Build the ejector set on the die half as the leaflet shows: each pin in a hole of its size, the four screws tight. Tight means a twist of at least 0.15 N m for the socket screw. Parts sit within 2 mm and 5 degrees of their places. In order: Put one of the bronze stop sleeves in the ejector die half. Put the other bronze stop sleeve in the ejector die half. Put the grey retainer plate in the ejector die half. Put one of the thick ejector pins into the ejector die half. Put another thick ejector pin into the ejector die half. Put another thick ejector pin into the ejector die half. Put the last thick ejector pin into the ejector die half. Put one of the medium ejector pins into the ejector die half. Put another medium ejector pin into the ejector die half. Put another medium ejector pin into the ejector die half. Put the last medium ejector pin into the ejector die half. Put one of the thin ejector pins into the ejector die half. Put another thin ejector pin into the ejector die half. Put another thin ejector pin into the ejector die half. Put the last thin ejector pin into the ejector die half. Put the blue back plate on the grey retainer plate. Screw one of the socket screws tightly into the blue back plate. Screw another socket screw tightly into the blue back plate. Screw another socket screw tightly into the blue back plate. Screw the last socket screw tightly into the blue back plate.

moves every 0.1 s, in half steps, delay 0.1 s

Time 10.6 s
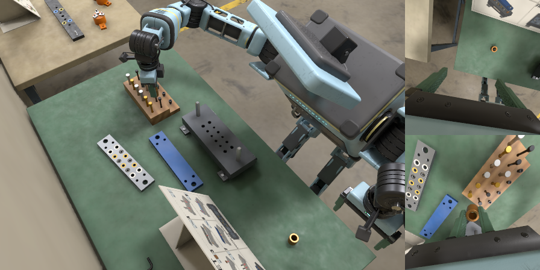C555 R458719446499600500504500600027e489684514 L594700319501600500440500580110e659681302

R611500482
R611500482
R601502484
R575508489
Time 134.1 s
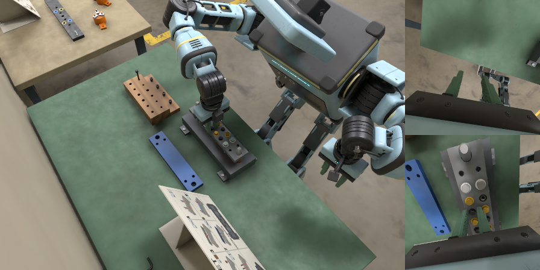C555 R505733417500600500582500558020e479669489 L592717361500600500435500576042e662689347

hold
hold
R500488500
R499466502
R487452514500500500507
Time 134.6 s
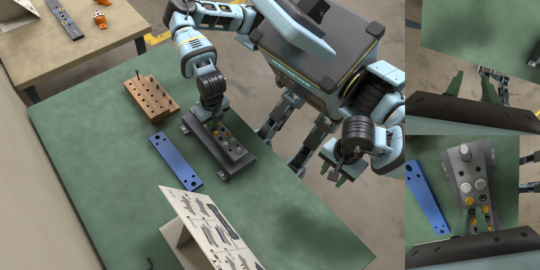C555 R505732417500600500582500558015e479669489 L592717361500600500435500576042e662689347

R462454537
R439466558
R427486569e477504582
R423498574e479508585
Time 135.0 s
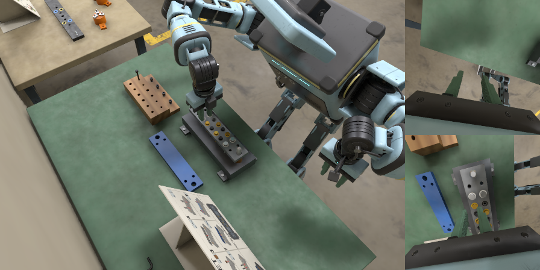C555 R498723424500600499582500558022e477667499 L592717361500600500435500576042e662689347

R423500574
R423500574
R423500574
R423502574
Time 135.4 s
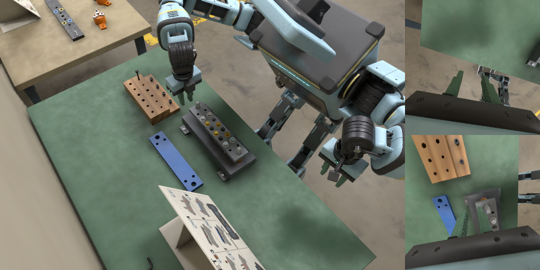C555 R481722441500600499582500558022e473670518 L592717361500600500435500576042e662689347

R423502574e500520571
R420500575e503518568
R420498575e504522562
R423500574e507520556
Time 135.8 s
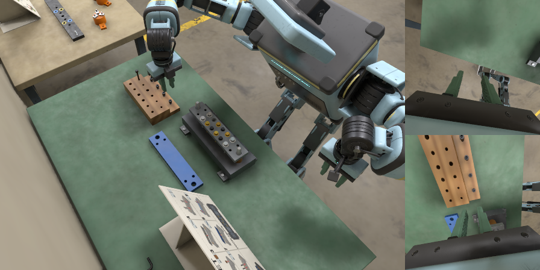C555 R463723457500600499582500558022e472676534 L592717361500600500435500576042e662689347

R423502574
R424500572
R421500573
R429504566
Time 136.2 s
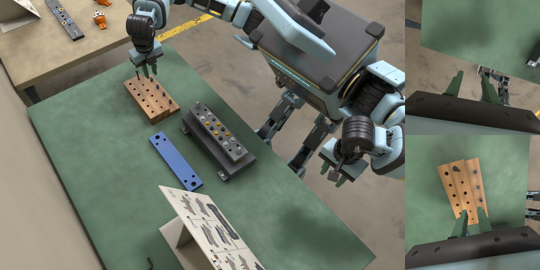C555 R446723474500600500582500558022e474681545 L592717361500600500435500576042e662689347

R443508555
R458520542e504508515
R468536529e503508512
R480546519
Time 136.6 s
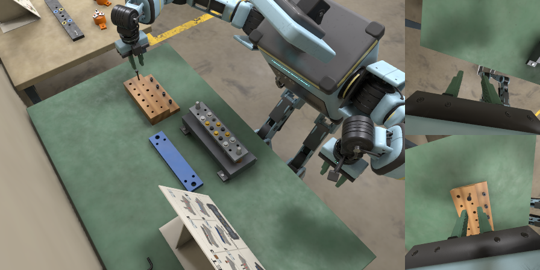C555 R433725486501600500582500558022e475684550 L592717361500600500435500576042e662689347

R491546509
R496536503
R500516500
hold
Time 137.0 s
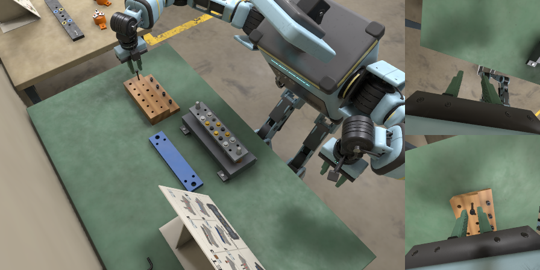C555 R431734489500600500582500558022e475687552 L592717361500600500435500576042e662689347

hold
hold
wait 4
R499500497500500500478
hold
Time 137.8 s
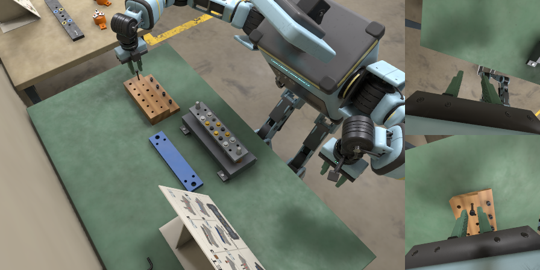C555 R431734489500600500582500558022e475687552 L592717361500600500435500576042e662689347

hold
hold
R500496500
R500476500
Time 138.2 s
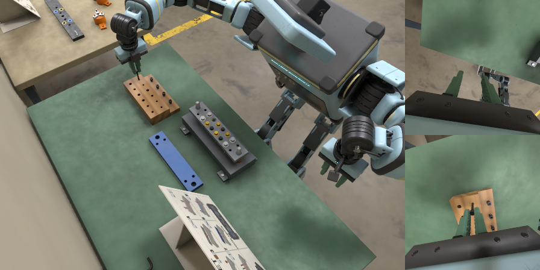C555 R431734489500600500582500558010e475687551 L592717361500600500435500576042e662689347

R500452500
R500422500
R501400498
R504392495e504456478
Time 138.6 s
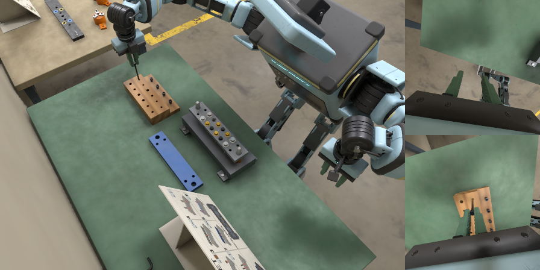C555 R431721489500600500582500558010e475684550 L592717361500600500435500576042e662689347

R514400489e505454476
R542428467e504464478
R569462444e502476481
R582486435e500482480
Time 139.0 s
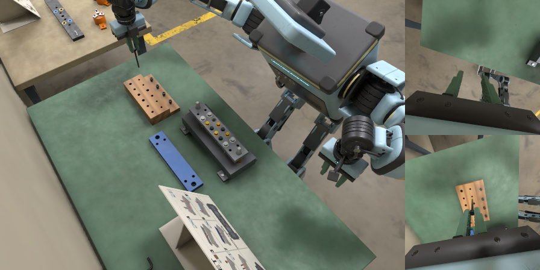C555 R437703484500600500582500558010e476675545 L592717361500600500435500576042e662689347

R585496432e500482478
R586500430e499482471
R586500430e499480464
R586502430e500478458
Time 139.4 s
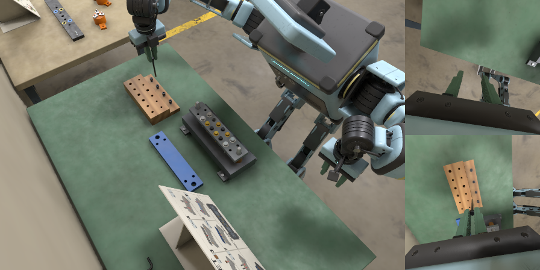C555 R456702468500600500582500558010e476671540 L592717361500600500435500576042e662689347

R586500430e501474452
R586500430e503472446
R586502430e504476440
R586500430500500500500e499490431
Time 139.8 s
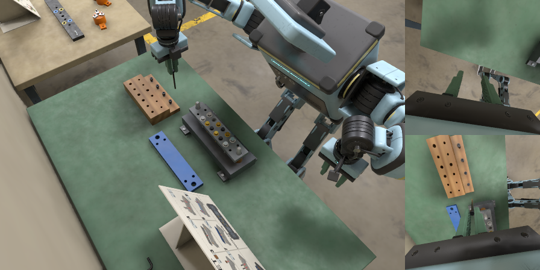C555 R475702453500600500582500558010e476665530 L592717361500600500435500576042e662689347

R585498432
R584500431
R583500433
R576502439
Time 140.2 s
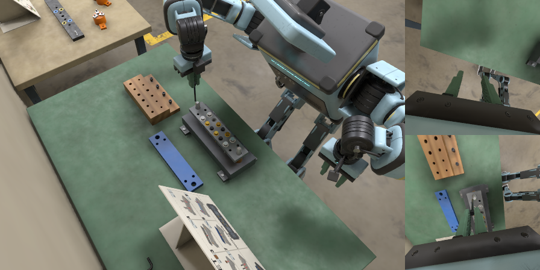C555 R493702438499600500582500558010e477662514 L592717361500600500435500576042e662689347

R564506449e523482442
R547516462
R532530475
R514540489
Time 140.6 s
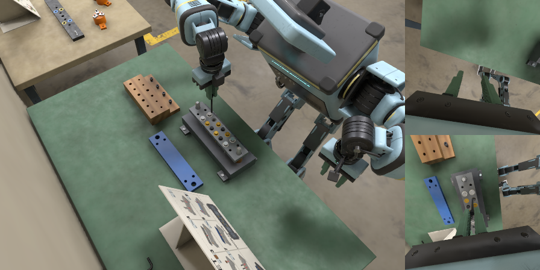C555 R506704427499600500582500558010e482658500 L592717361500600500435500576042e662689347

R504538497
R500522500
hold
R500500500
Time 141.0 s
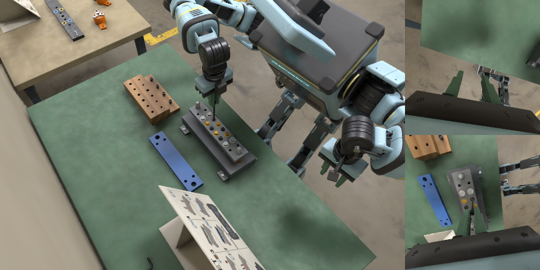C555 R507711426500600500582500558010e481661498 L592717361500600500435500576042e662689347

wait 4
R500502500
R501504498
R501512498
R500520500
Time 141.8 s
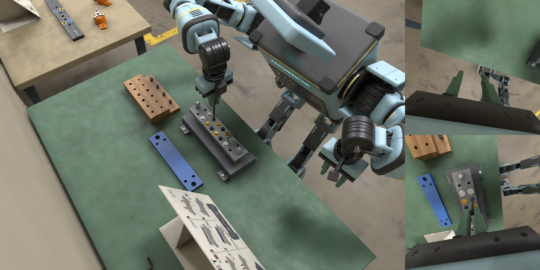C555 R507711426500600500582500558010e480661498 L592717361500600500435500576042e662689347

R499532502
R500544500e493514497
R500552500e493514497
R500552500
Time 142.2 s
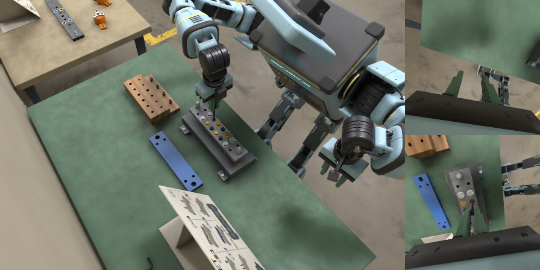C555 R507718426500600500582500558010e479664498 L592717361500600500435500576042e662689347

R500552500
R500548500
R500536500
R502526501
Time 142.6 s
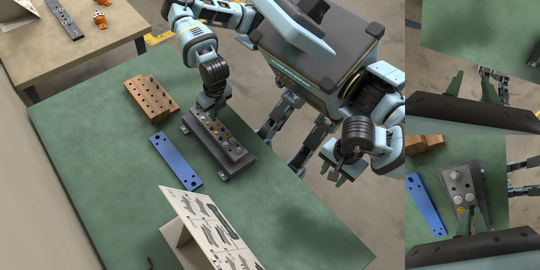C555 R507729426499600500582500558010e477668497 L592717361500600500435500576042e662689347

R500514500
hold
hold
hold
